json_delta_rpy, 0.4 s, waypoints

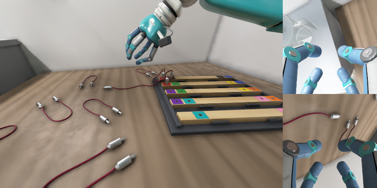R 531 2 129, 20 62 -76, 44 63 63, 35, tips 0 -24 123, 24 0 123, 0 24 124, -24 0 123. L 463 459 429, 52 23 -82, 51 -85 8, 35, tips 0 24 123, 24 0 123, 0 -24 123, -24 0 123. Base. Head -3 32. Camera 167 -5 199, 85 -4 -52, -5 -100 0

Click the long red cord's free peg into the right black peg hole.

{"right": {"position": {"x": 2.6, "y": 49.9, "z": 0.0}, "rotation": {"roll": -9.1, "pitch": -18.5, "yaw": 36.8}, "thumb": {"thumb_x": 0.0, "thumb_y": -0.7, "thumb_z": -0.1}, "index": {"index_x": 0.8, "index_y": 0.0, "index_z": 0.1}, "middle": {"middle_x": 0.0, "middle_y": 0.4, "middle_z": -0.1}, "ring": {"ring_x": -0.2, "ring_y": 0.0, "ring_z": 0.0}}, "left": {"position": {"x": -0.7, "y": 0.3, "z": 0.5}, "thumb": {"thumb_x": 0.0, "thumb_y": 0.2, "thumb_z": -0.2}, "index": {"index_x": 0.5, "index_y": 0.0, "index_z": 0.1}, "middle": {"middle_x": 0.0, "middle_y": 0.0, "middle_z": 0.5}, "ring": {"ring_x": -0.8, "ring_y": 0.0, "ring_z": -0.4}}, "base": {"forward": -0.1, "left": -0.1, "turn_left": 0.1}}
